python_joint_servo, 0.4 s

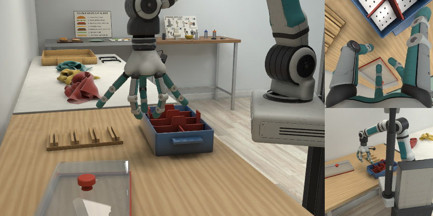R joints -39 12 108 3 60 -74, 427 310 1012, -3 3 -100, -36 93 4, 52, tips 0 -34 147, 105 -34 136, 20 27 147, -20 28 147, -112 -36 130. Torso joints 632. Base. Camera 196 1197 1262, 20 -94 -26, -98 -21 0
arm.servo_j([-0.675, 0.209, 1.894, 0.057, 1.043, -1.295])
arm.gripper.move(0.052)
arm.move_thumb(0.000, -0.034, 0.147)
arm.move_index(0.105, -0.034, 0.136)
arm.move_middle(0.020, 0.027, 0.147)
arm.move_ring(-0.020, 0.028, 0.147)
arm.move_little(-0.112, -0.036, 0.130)
torso.move(0.632)
base.move(0.000, 0.000, 0.000)

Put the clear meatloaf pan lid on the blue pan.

arm.servo_j([-0.799, 0.423, 1.604, 0.040, 1.106, -1.136])
arm.gripper.move(0.053)
arm.move_thumb(0.000, -0.035, 0.146)
arm.move_index(0.109, -0.036, 0.132)
arm.move_middle(0.020, 0.028, 0.147)
